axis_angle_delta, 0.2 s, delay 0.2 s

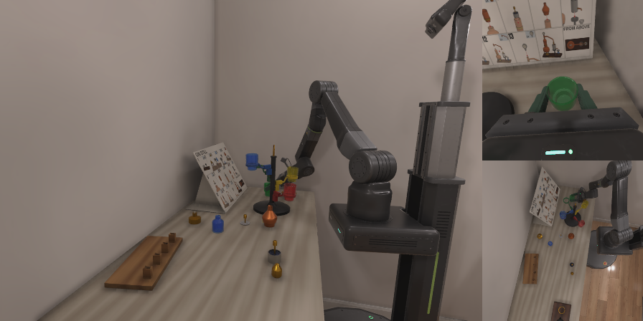R 420 -423 49, 83 -14 -55, -17 -99 -1, 52. Base. Camera 447 1009 450, 8 -98 -18, -100 -9 2

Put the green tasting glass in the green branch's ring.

position: 0.7 1.3 8.1; rotation: 0.00 -0.01 1.00 3.6; gripper: 4.2
base: 0.0 0.0 0.0
